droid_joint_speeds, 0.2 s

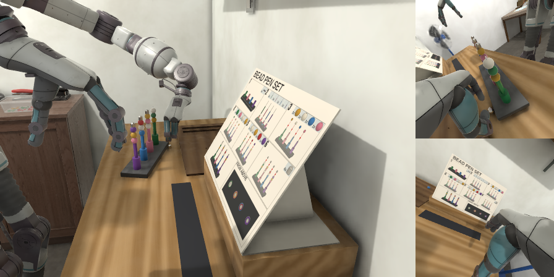R joints 67 85 -75 136 -136 60 -118, 489 -349 289, 0 0 -100, 100 0 0, 119, tips 21 -14 152, 30 130 154, 6 130 155. L joints 61 53 -82 84 111 -61 -79, 565 272 39, -10 1 -100, 10 99 0, 15, tips 24 -33 134, 26 -82 135, 9 -54 93. Torso joints 566. Base. Camera 720 -845 482, -1 93 -37, 100 1 -1

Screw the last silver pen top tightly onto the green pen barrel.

[0.00, 0.00, 0.00, 0.00, 0.00, 0.00, 0.00, 0.00, 0.000, 0.000, 0.000, 0.000, 0.000, 0.000, 0.000, 0.000, 0.000, 0.00, 0.00, 0.00, 0.00, 0.00, 0.00, 0.00, 0.87, 0.000, -0.011, 0.000, 0.000, 0.000, -0.003, -0.005, 0.000, -0.001, 0.000, 0.000, 0.000, 0.00]
